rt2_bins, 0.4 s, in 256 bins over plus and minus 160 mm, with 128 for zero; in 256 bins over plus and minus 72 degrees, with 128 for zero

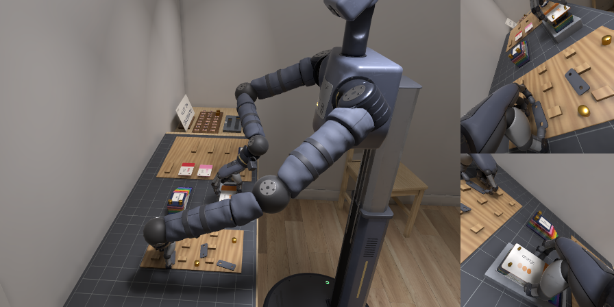R 431 19 80, 0 0 -100, 100 -4 0, 55, tips 15 11 125, 24 81 125, 6 81 125, -10 41 60, -21 40 54. L 599 287 14, 0 0 -100, -14 99 0, 32, tips 15 -14 110, 15 -79 111, 6 -43 68, -10 -41 60, -21 -40 55. Base. Camera 390 1066 802, 3 -88 -47, -100 -3 0

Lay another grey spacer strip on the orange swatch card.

0 128 128 119 128 128 128 149 128 128 128 128 128 128 128 128 128 128 128 128 128 128 128 128 128 137 128 128 128 178 128 128 128 128 128 128 128 128 128 128 128 128 128 128 128 128 128 128
